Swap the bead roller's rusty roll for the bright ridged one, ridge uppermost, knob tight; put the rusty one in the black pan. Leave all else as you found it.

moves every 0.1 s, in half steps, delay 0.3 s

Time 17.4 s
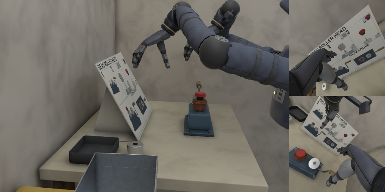C513 R557535595500600500401500512096t515488623i521606624m504606625r487607622l472604602e592519665 L505540568500600500599500489096t515512623i521394624m504394625r487393622l472396602e546520490

hold
L500500500
hold
hold
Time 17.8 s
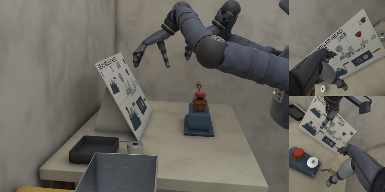C513 R557535595500600500401500512096t515488623i521606624m504606625r487607622l472604602e593519665 L505540568500600500599500488096t515512623i521394624m504394625r487393622l472396602e546520491

hold
hold
hold
Ri501500500r500487501l500497502
Ri502500500m501500500r500460494l502476507
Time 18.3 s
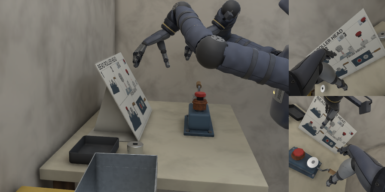C513 R557535595500600500401500512096t515488623i521606624m504606625r487607622l472604602e593519665 L505539568500600500599500488096t515512623i521394624m504394625r487393622l472396602e546520491

Rm502500500r502439468l506444494
Ri502500500m502500500r503448451l507438465
Rr502474452l505460454
Rr501494473l502489463
Rl500500487
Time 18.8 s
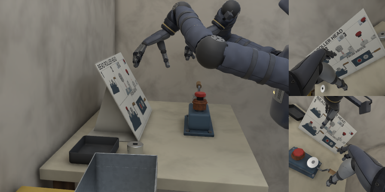C513 R557535595500600500401500512096t515488623i523605624m505606625r488554605l475563606e593519665 L505539568500600500599500488096t515512623i521394624m504394625r487393622l472396602e546520491

Rl501500497
Rr500500499l501500498
Rl501500498 Li501500500r500513502l500503502
Li502500500m501500500r500540494l502524507
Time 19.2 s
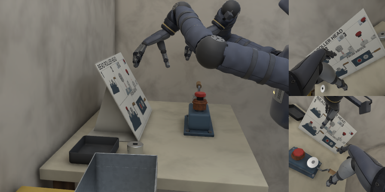C513 R557535595500600500401500512096t515488623i524605624m506606625r490540567l479538562e593519665 L505539568500600500599500488096t515512623i521394624m504394625r487393622l472396602e546520491

Rl500501499 Lm502500500r502562468l506556494
Li502500500r503552450l507562465
Lr502526453l504540454
Lr501505473l502511463
Ll501500487
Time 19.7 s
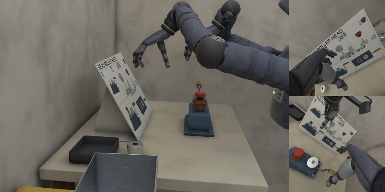C513 R557535595500600500401500512096t515488623i524605624m506606625r490540566l479539560e593519665 L505539568500600500599500488096t515512623i523394624m506394625r489455594l477450598e546520491

Rt500502501i500497501m500498500 Lt500499501i500503501m500502500r500500496l501499494
Rt500510501i500487501m500490500 L503500482500498500500t500490501i500513501m500510500
Rt500511501i500485501m500488500 L508502458t500489501i500514501m500512500
Rt500514501i500488500m500488500 L515504426500494500500t500492501m500512500
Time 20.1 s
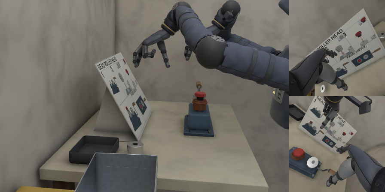C513 R557535595500600500401500512096t515488623i524605624m506606625r490540566l479539560e593519665 L505539568500600500599500488096t515512623i524395624m506394625r490460567l479462562e546520491

Rt500512500i500490500m500488500 L520506400500492500500t500494500m500505500
Rt500512500i500489500m500488500 L523506382500492500500m500501500e516514393
Rt500511500m500488500 L523506375500490500500t500490501i500504500m500502500r500500499l500500499e534492380
R499504482500512500500t500505500i500496500m500495500e491478485 L524506372499490498500t500499500i500499500m500501500r500500501l500499500e544494381
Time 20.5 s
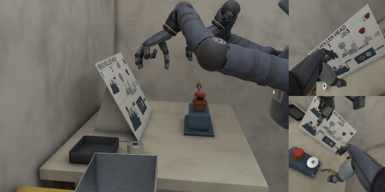C513 R557535595500600500401500512075t515501625i524590626m506593625r490540566l479539560e593519665 L507540557500600500600500491079t515502624i524409626m506407625r490460566l479461560e546522477

R497510460500530500500t500504500i500498500m500496500e478446459 L526506371499490498500i500499500l500500501e548510388
R493514432500548500500t500502500i500497500r500500499l500500499e468408426 L525508369499490498500r500500501l500500501e554520394
R491520410500564500500t500499500i500499500m500499500e467380389 L524508367499490498500
R491524398502574499500t500504500i500498500m500498500e476368356 L525506369499490498500
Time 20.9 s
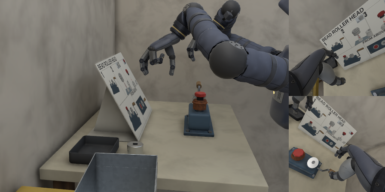C513 R556536593501600499402501519053t515512625i524580626m506581625r490540566l479539560e590514661 L512542530499600500600501498071t515496625i524410626m506408625r490460566l479461559e554523452

R490524397503578501500t500501500i500501500m500499500e493376335 L526506371500490500500
R491530406501580502500r500500501e510396329 L524506376500490500500
R492538419499580503500e514430339 L523506382499490498500
R493546449499568503500e510462376 L519504403499492498500
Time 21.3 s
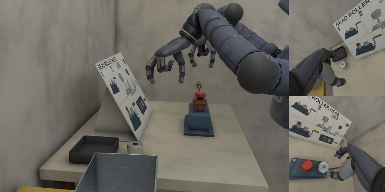C513 R554542571501600500426501568049t515515625i524578626m506579625r490540565l479539559e585488633 L517543498499600500600500507075t515498624i524409626m506408625r490460566l478461560e568528431

R495552480498552501500e497490425 L514504429
R499538498498532501500 L506502464500498500500
R500518504 L503500489
R502504503499502498500 L500498500
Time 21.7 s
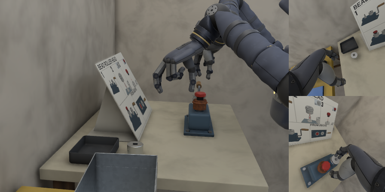C513 R552550559500600501465499594049t515515625i524579626m506579625r490540566l479539559e586478606 L520545478500600500599500512075t515498624i524409626m506408625r490460566l478461560e583533418

hold
hold
hold
R497516502500496500500t500502500i500499500m500499500
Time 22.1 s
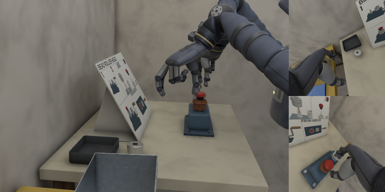C513 R552553559500600500474500597049t515515625i524579626m506579625r490540566l479539559e585479605 L521545475500600500599500513075t515498624i524409626m506408625r490460566l478461560e585533417

R495534503500494500500t500506499i500497499m500497499r500501498
R496540505500494500500t500502500i500498500m500499500r500501500
R497538502t500499500
R498534501500498500500i500501500r500500501
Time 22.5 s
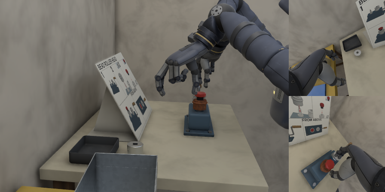C513 R551558559500600500471500596045t515518624i524577625m506577625r490540565l479539559e584480605 L521545475500600500599500513075t515498624i524409626m506408625r490460566l478461560e585533417

R500528500
R503516501
R501506502
R500500500
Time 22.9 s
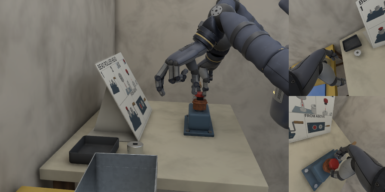C513 R551565560500600500470500595047t515516624i524578625m506578625r490540566l479539559e581483604 L521545475500600500599500513075t515498624i524409626m506408625r490460566l478461560e585533417

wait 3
Rt500505500i500495500m500495500
R500500500500498500500
R500500500500496500500t500505500m500495500
R500500500500496500500t500504500i500496500m500495500
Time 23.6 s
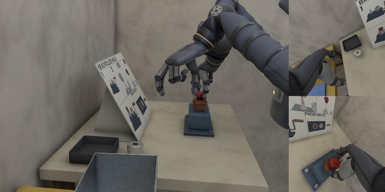C513 R551565559500600500470500595046t515516624i524577625m506577625r490540566l479539559e580483604 L521545475500600500599500513075t515498624i524409626m506408625r490460566l478461560e585533417

R500500500500492500500t500504500i500501500m500498500
R500500500500488500500t500507499i500497500m500497499r500500499
R500500500500482500500t501522494i499490498m500490496r500500497l500500498
R500500500500474500500t503535487i498481495m500483493l501500497
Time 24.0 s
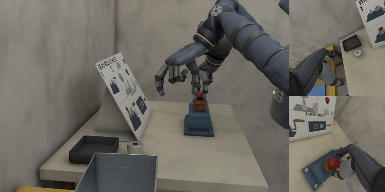C513 R551565560500600500468500595038t515520625i524573625m506573626r490540566l479539559e581483604 L521545475500600500599500513075t515498624i524409626m506408625r490460566l478461560e585533417

R500498500500466500500t503538484i498480494m500481492r500500497
R499498503500462500500t503539484i497479494m500479492r500500497l501501497e510494524
R499498503498458501500t503538485r500500497
R500498500498460501500i497479494r500500497l500501498
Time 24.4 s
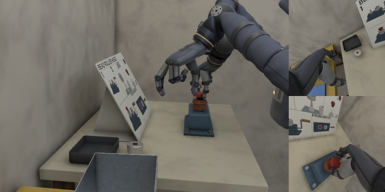C513 R551565559501600500450500586034t516523624i524572625m506572625r490540563l479539557e581483608 L521545475500600500599500513075t515498624i524409626m506408625r490460566l478461560e585533417

R500498500500476500500t503539484r500500497l500500498
hold
Rr500501497l500501498
hold
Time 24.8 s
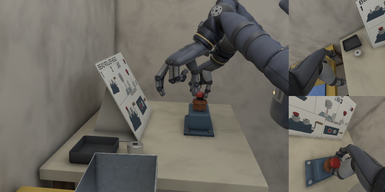C513 R551565560500600499430501571033t516523624i524572625m506571625r490540560l479540554e583483613 L521545475500600500599500513075t515498624i524409626m506408625r490460566l478461560e585533417

R500498500500496500500
R500498500500484500500r500501499l500501499
R500498500500468500500
R500498500500448500500
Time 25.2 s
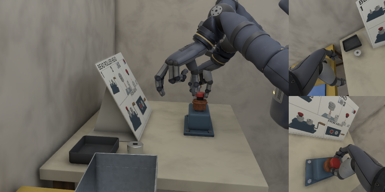C513 R551565560500600500429500570033t515523624i524572625m506571625r490541557l478541552e583483613 L521545475500600500599500513075t515498624i524409626m506408625r490460566l478461560e585533417

R500498500498430501500r499501499e510512568
R500498500498412501500
R500500500500398500500
R500500500500394500500e518556613
